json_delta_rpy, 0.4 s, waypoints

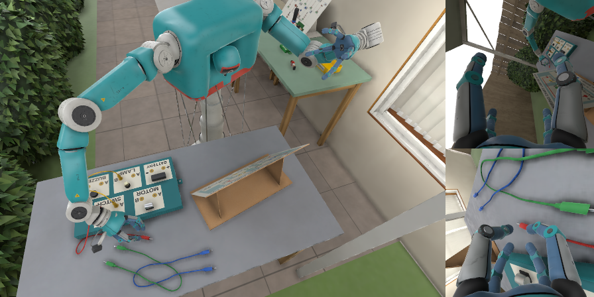R 317 -675 48, 58 36 -73, -81 33 -48, 33, tips 0 -23 123, 24 0 123, 0 23 123, -23 0 123. L 455 88 490, -28 -96 -7, -86 28 -42, 126, tips 0 73 123, 73 0 123, 0 -73 123, -73 0 123. Base. Camera 683 -640 880, -40 44 -80, 71 70 3

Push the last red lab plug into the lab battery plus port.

{"right": {"position": {"x": 12.7, "y": 7.8, "z": -28.9}, "rotation": {"roll": 0.0, "pitch": 0.0, "yaw": -0.5}, "thumb": {"thumb_x": 0.0, "thumb_y": -0.5, "thumb_z": 0.4}, "index": {"index_x": -0.2, "index_y": 0.0, "index_z": -0.2}, "middle": {"middle_x": 0.0, "middle_y": 0.4, "middle_z": 0.0}, "ring": {"ring_x": 0.4, "ring_y": 0.0, "ring_z": 0.6}}, "left": {"position": {"x": -0.5, "y": 0.2, "z": 0.2}, "rotation": {"roll": 0.0, "pitch": -0.1, "yaw": 0.0}}}
